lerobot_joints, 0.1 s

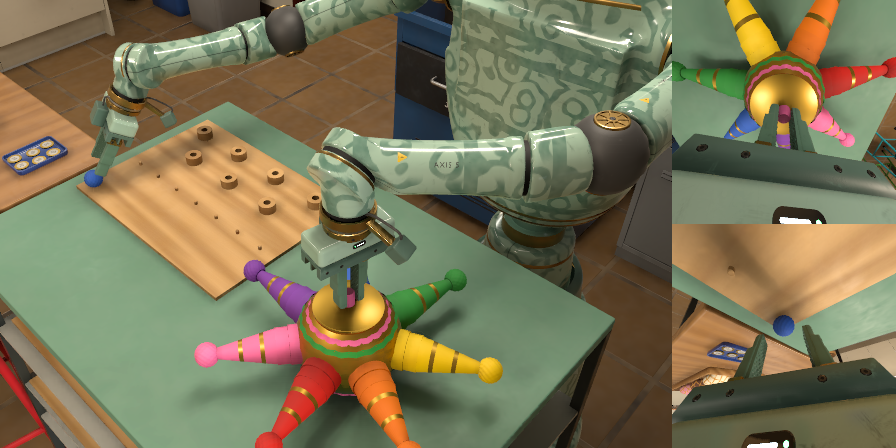R joints 42 52 -17 61 64 -76 36, 573 -616 919, 47 -24 -85, 44 90 -1, 50. L joints 96 3 -93 55 125 -106 162, 572 23 1012, 0 0 -100, 97 -24 0, 16. Torso joints 355. Base. Camera 1050 468 1700, -54 -53 -65, -69 72 -2
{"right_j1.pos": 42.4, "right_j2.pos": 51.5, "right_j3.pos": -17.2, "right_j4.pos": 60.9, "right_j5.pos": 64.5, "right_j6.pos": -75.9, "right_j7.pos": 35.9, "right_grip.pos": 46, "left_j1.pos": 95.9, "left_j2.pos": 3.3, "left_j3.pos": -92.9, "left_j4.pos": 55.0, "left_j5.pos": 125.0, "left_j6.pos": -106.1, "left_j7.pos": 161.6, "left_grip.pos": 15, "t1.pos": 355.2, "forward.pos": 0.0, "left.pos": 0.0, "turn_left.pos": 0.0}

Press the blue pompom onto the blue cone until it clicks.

{"right_j1.pos": 46.0, "right_j2.pos": 48.4, "right_j3.pos": -18.4, "right_j4.pos": 52.6, "right_j5.pos": 61.9, "right_j6.pos": -71.2, "right_j7.pos": 30.4, "right_grip.pos": 46, "left_j1.pos": 95.5, "left_j2.pos": 3.3, "left_j3.pos": -92.9, "left_j4.pos": 54.9, "left_j5.pos": 124.7, "left_j6.pos": -105.7, "left_j7.pos": 161.3, "left_grip.pos": 0, "t1.pos": 355.0, "forward.pos": 0.0, "left.pos": 0.0, "turn_left.pos": 0.0}
